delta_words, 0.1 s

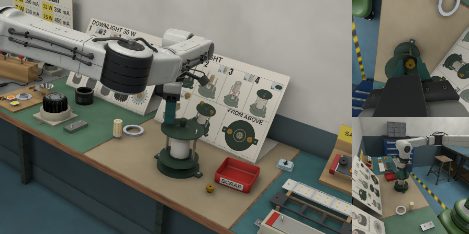R 36 546 1108, 0 100 0, 7 0 100, 35. Camera 1552, 4 44 90, 100 -10 0

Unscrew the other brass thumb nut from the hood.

R down 2 near 1 tipaway 0 close 35
